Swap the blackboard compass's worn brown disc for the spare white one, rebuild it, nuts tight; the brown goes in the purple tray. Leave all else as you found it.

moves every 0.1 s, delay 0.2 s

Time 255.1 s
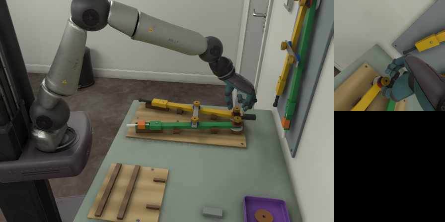C532 R561629460499600499598502518034t515523624i524571625m506571625r490540566l478539559e455545432

R499501496502440499500e530543428
R499503497502434500500
R499503498502431500500t500504500i500496500m501495500
R499501499502432500500
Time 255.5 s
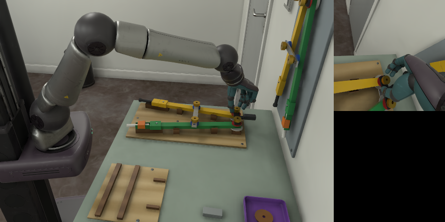C532 R561630460499600498572502569034t515523624i524571625m506571625r490540566l478539560e461552415

R499500500503441500500t500504500i500496500m500495500
R499500500502461500500t500503500i500496500m500495500
Rt500503500i500496500m500495500
R499499499501493501500t500503500i500496500m500495500
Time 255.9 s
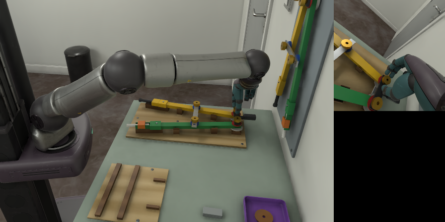C532 R561630460501600499506501600025t515527624i524567625m506566625r490540566l478539560e477572407

R499499499t500503500i500496500m500499500
Rt500503500i500495500m500500499
R499500499500500500500t500499500i500499500m500498499
R499500499500501500500t500505499i499497499m500494498r500500499l500500499
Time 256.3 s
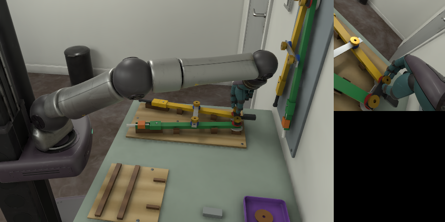C532 R561630460500600500495500600019t515530624i524563626m506564626r490540566l478539560e481577409

R499500498500514500500t501510497i499495498m499492497r500500497l501500497
R498501497500532500500t501512497i499494498
R498499496500549499500t501513496i499494498m500493497r500500497l501501497
R498498497500559499500t501514496i499493498m500492497r500500497l501501497
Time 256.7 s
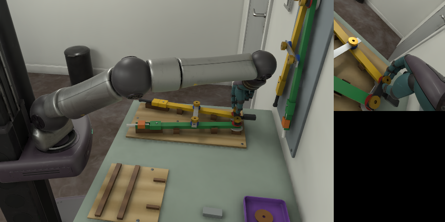C532 R561631460500600500509500600016t515531624i524562625m506562625r490540564l479539557e478573406

R499496498500562500500m500491497r500500497
R500495499500561500500r500500497l500500498
R500495500500556499500t502513496i498492497r500500497l500500498
R500495500500552498500l500500498
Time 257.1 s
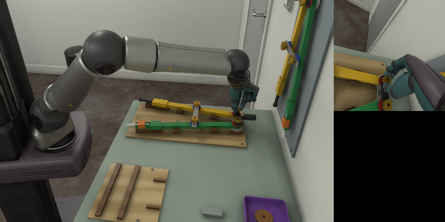C532 R561631460499600499564501577015t515532624i524562625m506562625r490540561l479540555e466560408

R500495500500548498500
R500496500500545499500r499501498l500501498
R500496500500545499500
R500496500500547499500e494496556
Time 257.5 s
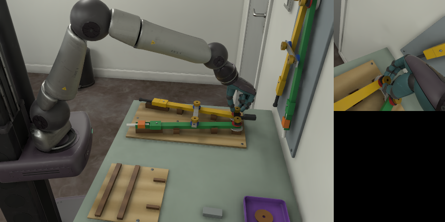C532 R561630460499600500598501520015t515531624i524562625m506561625r490540558l479540552e455545431

R499497501499552499500t502515495i499493498r500502499l500501499e500503556
R498498502499557499500
R497500503499562499500
R497501503499565499500
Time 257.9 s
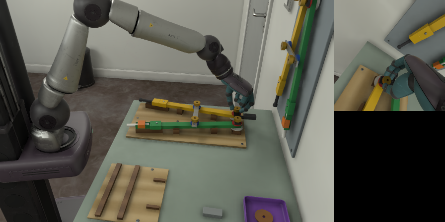C532 R561630460499600501595501470015t515531624i524562625m506561625r490542556l478541551e453544445

R497502503499566500500
R498502502499566500500t502513496i498494498m500492497r500501500
R499502501500564501500t501506498i499497499m500496498
R499502500500560501500t500499500i500501500m500501500r500499500
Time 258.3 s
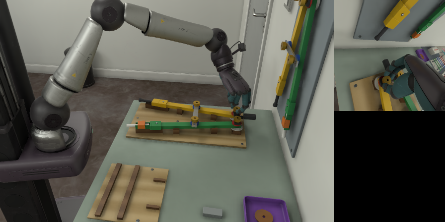C532 R560630461501600500549500413015t515532624i524562625m506562626r490542556l478542551e459552463

R498501500500531501500t500497500i500502500m500502500r500499500
R497500501500492501500t500496500i500504500m500504500
R496499501501457502500t501492500i500508500m500509499r500499502l500500502e468462489
R496498501501438501500i500509500m500509499r500499506l500499503e456449478
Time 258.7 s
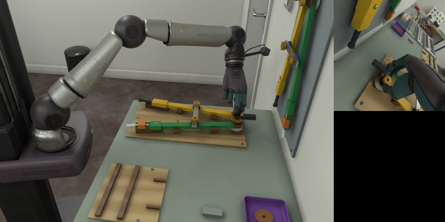C532 R561631461501600499495499400020t515530624i524564625m506564626r490542556l478542551e473568470

R498497499500430501500i500505500m500506499r500499506l501498506e456451466
R500497498500428500500m500501500l500499504
R501496497500430500500i500499500m500499500r500500502
R502496497500435499500r500500502l500500502
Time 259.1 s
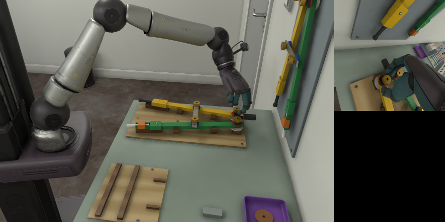C532 R560630461499600500568501427035t515523624i524572625m506573625r490541562l479540556e457550460

R501496496500440499500m500499500
R500497497500444499500r500500502
R500498497500447499500r500500502l500500502
R500498497501448499500
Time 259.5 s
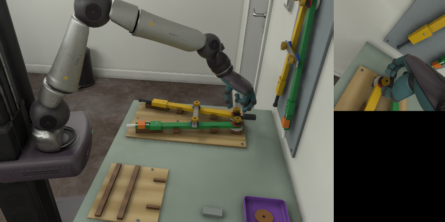C532 R561629460499600499600501491034t515522624i524572625m506572625r490541564l478540558e453544442

R500499496501446500500e519521426
R499500495502443500500l501499501e525533424
R499501496502438500500e533546429
R498503497503433499500
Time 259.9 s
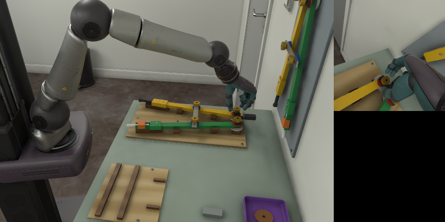C532 R561630460499600498590502544034t515522624i524572625m506572625r490541566l478540559e457547426

R499503498503431500500t500503500i500495500m500496500
R500501499502433500500
R500500500502446500500i500495500m500496500
R499499501502467500500t500503500i500495500m500496500
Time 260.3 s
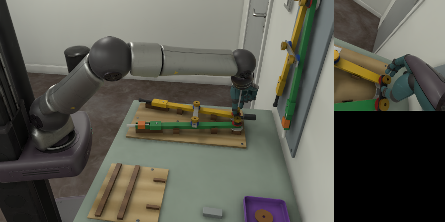C532 R561631460500600498533502594031t515524624i524569625m506570625r490541566l479539560e470563406

Ri500495500m500496500
Rt499503500i500495500m500496500
Ri499495500m500496500
Rt500503501i499500500m500498501
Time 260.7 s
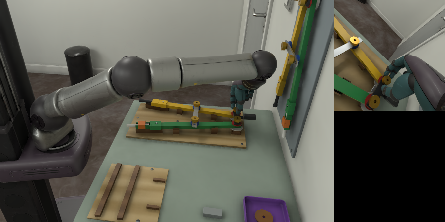C532 R561631460501600500496500600022t515527624i524563626m506564625r490541566l479539560e481576408

Rt500503501m500501500
Rt500504501
R499500498500511500500t500503499i500496499m500497499
R499501497500530500500t501509497i499492498m500493498r500500498l500500498
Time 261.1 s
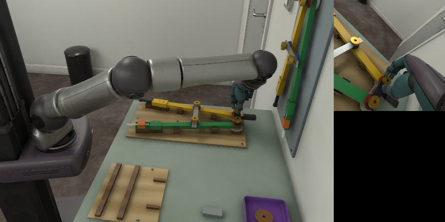C532 R561631460500600500495500600019t515529625i523563626m506564626r490541566l479539560e481576408

R498500497500548500500t501515495i499489497m500490497r500500497
R499498497500559500500t502516495l501500497
R499497497500562500500i498490497r500500497
R500496498500560500500r500500497l501501497
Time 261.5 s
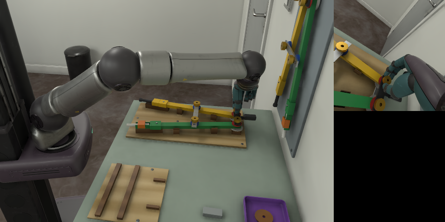C532 R561631460499600500540501592015t514532624i525561625m506562625r490541563l479539558e470565406

R500495499500556499500t503514495
R500495500500552499500r500500497l500500498
R500495500500548498500l500500498
R500496500499546499500r499500497l500500498
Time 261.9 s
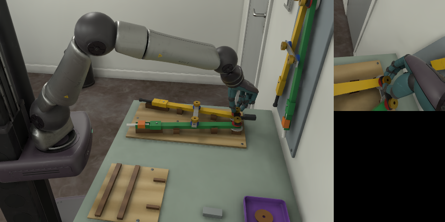C532 R561631460498600500585502553015t515532624i524561626m506561625r491541561l479540555e461552415

R500496500499546499500
R500496500500547499500r500501498l500501498
R499497501500551499500
R498498501499557499500e505510555
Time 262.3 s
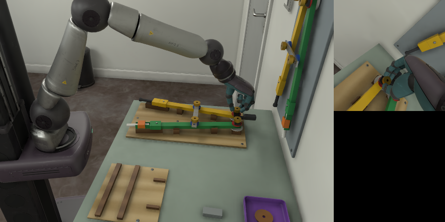C532 R561630460499600500600501494015t515531624i524561625m506561625r490541558l479540552e454544441

R497500502499562499500r499501499l500501499
R497501503499565499500
R497502502499566500500
R497502502499566501500t502514496r500501500
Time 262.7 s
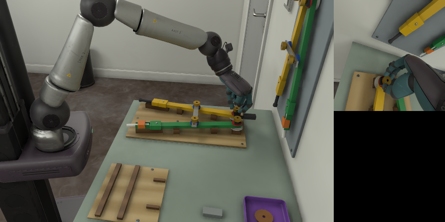C532 R561630460500600501579501439015t515531624i524561625m506561625r490542556l478541551e455547455

R498502501500564501500t501507499i499496499m500497499
R498502500500561501500t500499500i500501500m500501500r500499500
R498502500500535501500t500497500i500502500m500502500r500499500
R497501501500496502500t500496500i500504500m500504500
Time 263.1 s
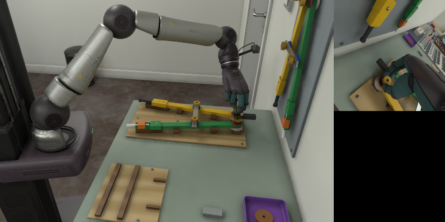C532 R561630461501600500506500400017t515530624i524562626m506562626r490542556l478541551e470564470

R496499501500460501500t501491500i500510499m500509499r500499502l500499502
R496498501500439501500t500494500i499510499m500509499r500499503l500499503
R498498500500430501500i499506500m500506500r500501505l501498506e455450467
R500497498500427501500i500501500m500501500r500500506l501499505
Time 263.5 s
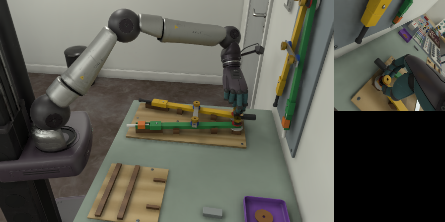C532 R560630461501600500520500402030t515524624i524569625m506569625r490541557l478541552e469563470

R501496497500429500500l500500503
R501496497500434500500m500499500r500498503l500500502
R501496497501439499500i500499500r500500502l500500502
R501497497501443499500r500500502
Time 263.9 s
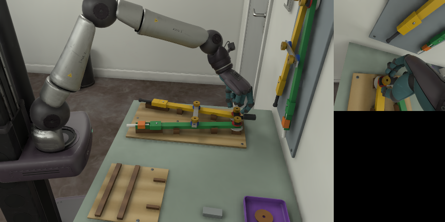C532 R561630461499600500586501449035t515522624i524572625m506572625r490541564l478540557e455548457

R500497497501446499500
R500498497501447499500
R499499497501446499500
R499500496501443499500
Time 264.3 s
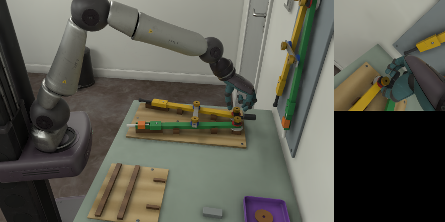C532 R561629460498600499599502513034t515522624i524571625m506572625r490540566l478539559e454544438

R499501496502439499500e532543429
R499502497502434499500
R499502497503431500500t500504500i500496500m500495500
R499501499502432500500
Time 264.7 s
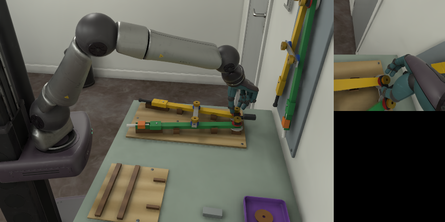C532 R561630460499600498569502572034t515522624i524571625m506572625r490540566l478539559e461552416

R500500500502444500500i500496500m500495500
R499500501502465500500t500503500i500496500m500495500
Rt500503500i500496500m500495500
Rt500503500i500496500m500495500
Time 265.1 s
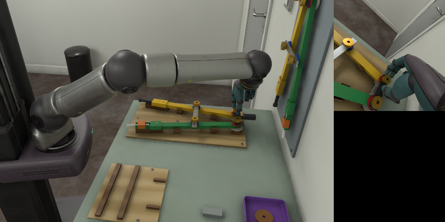C532 R561631460500600499503501600026t515526624i524567625m506566625r490540566l478539559e477572408

R499499499t500503500i500495500m500499500
Rt500504500i499500500m500501500
Ri500501500
R499499499500502500500t500499500i500498500m500499500
R499500498500517500500t500504499i499494499m500495499
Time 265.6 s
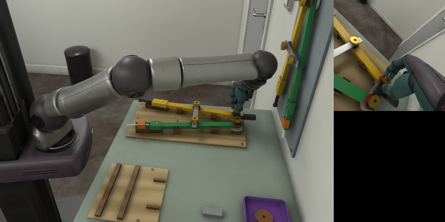C532 R561631460500600500495500600019t515530624i524563626m506563626r490540566l478539559e481576409

R498501497500535500500t501511497i499491498m500492497r500500497l501500498
R498499496500552500500t502517495i498490497m500492497
R499498497500560500500r500500497l501500497
R500496498500562499500t503514496m499492497r500500497
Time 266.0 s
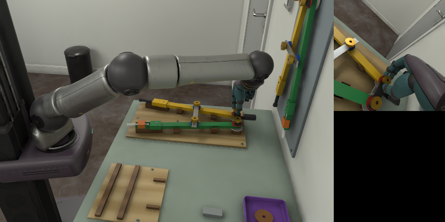C532 R561631460500600500512500599017t514531624i524563626m506562625r490540565l478539559e477572407

R500495499500560499500l500500498
R500495500500555499500r500500497l500500498
R500495500500551499500t502514495m500493497r500500497l500501498
R500496500500547499500
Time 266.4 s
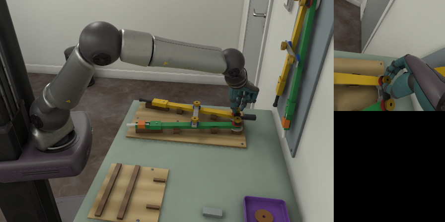C532 R561631460499600500573501568015t515532624i524563626m506561625r490540561l479540556e462554413

R500496500500545499500t501515495m500494497r500501497l500501498
R500496500499546499500
R500496500499548499500
R499497501499553499500r499501499l500501498
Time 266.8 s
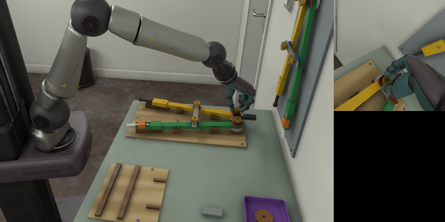C532 R561631460499600500599501517015t515531624i524562626m506561625r490540558l479541553e455545433

R498498501499558499500e507513554
R497500502499562499500
R497501502499565499500t503515495r500502499
R497502502499566500500
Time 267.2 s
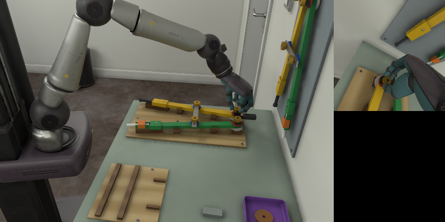C532 R561630460499600501591501458015t514532624i524562626m506561625r490541557l478542551e454546453

R498502501499566501500t502512497i499493498m500495498
R498502500499564501500t501504499i500497499m500498499r500499500
R499502499500557501500t500499500i500501500m500501500
R498501500500524501500t500497500i500503500m500503500
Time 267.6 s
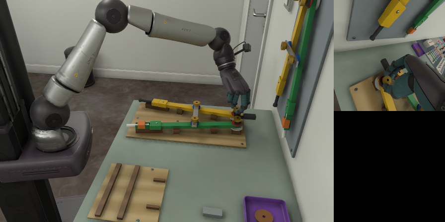C532 R561631461501600500536500407015t514532624i524562626m506562625r490543556l478542551e463557467

R497500500500484502500t500495500i499505500m500504500
R496499501500452502500t501491500i499509499m500508499r500500503l500500503
R496498501500436501500t501493501i500507500m500507500r500499504l500499503
R498498499500430501500t501496500i500504500m500504500r500498508l501498506e457451464
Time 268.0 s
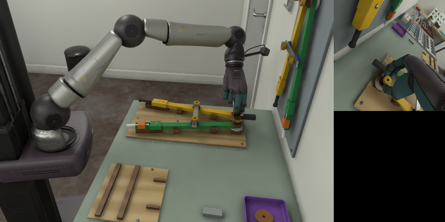C532 R561631461501600499501499400022t514529624i524565626m506565625r490542556l478542551e471566471

R500497497501428500500l500499503
R501496496500431500500i500499500l501498503
R502496496500435499500r500500502l501499503
R501497497500441499500r500500502
